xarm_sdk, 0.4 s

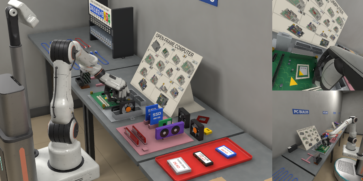R 500 244 825, 6 -4 -100, 79 -60 7, 3, tips 24 49 155, 25 83 157, 9 64 91, -14 60 82, -31 58 74. Base. Camera -586 -1582 1888, 50 76 -42, 83 -55 0
arm.set_servo_cartesian([499.9, 243.9, 824.8, 175.8, -0.3, 52.7])
arm.set_gripper_position(18)
arm.move_thumb(24.3, 49.1, 154.5)
arm.move_index(25.3, 83.0, 157.3)
arm.move_middle(9.2, 63.6, 91.4)
arm.move_ring(-14.1, 59.9, 81.6)
arm.move_little(-31.1, 58.1, 74.0)
base.move(0.0, 0.0, 0.0)

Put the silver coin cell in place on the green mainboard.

arm.set_servo_cartesian([500.6, 243.7, 821.6, 175.8, -0.3, 52.7])
arm.set_gripper_position(0)
arm.move_thumb(24.8, 53.5, 152.7)
arm.move_index(25.7, 79.1, 155.0)
arm.move_middle(9.3, 62.7, 92.0)
arm.move_ring(-14.3, 60.2, 81.5)
arm.move_little(-30.1, 58.1, 74.7)
base.move(-0.1, 0.1, 0.0)
